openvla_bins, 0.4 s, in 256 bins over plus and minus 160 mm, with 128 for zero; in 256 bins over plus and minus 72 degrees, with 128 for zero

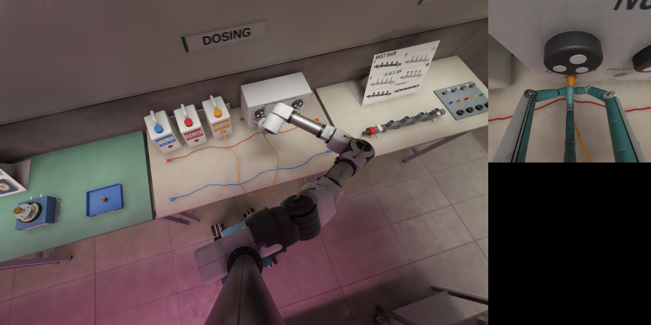R 94 -215 1174, -11 -16 98, 95 29 16, 7, tips 0 -5 199, 8 10 200, 12 -6 186. Base. Camera 1079, 0 -36 -93

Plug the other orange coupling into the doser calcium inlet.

131 136 125 128 128 128 0 128 132 126 129 132 130 128 128 128 129 128 128
